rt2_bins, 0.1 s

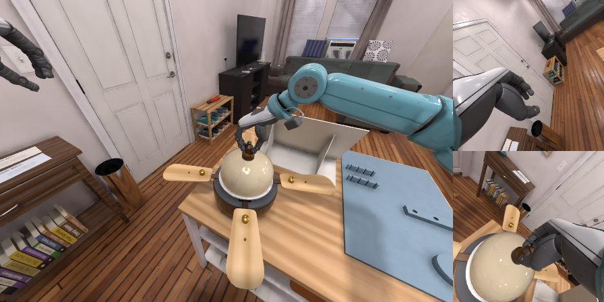R 537 -69 262, -1 -1 -100, 50 87 -1, 18, tips 15 31 124, 21 64 125, 4 64 125. L 507 388 466, 34 1 -94, -94 -5 -34, 26, tips 15 -26 124, 21 -68 125, 5 -68 125. Base. Head 0 39. Camera 173 0 544, 78 0 -63, 0 -100 0

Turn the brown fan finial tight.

0 128 128 128 128 128 93 247 128 129 128 128 128 128 128 128 128 128 128 128 128 128 128 185 128 128 128 128 128 128 128 128 128 128 128 128 128 128
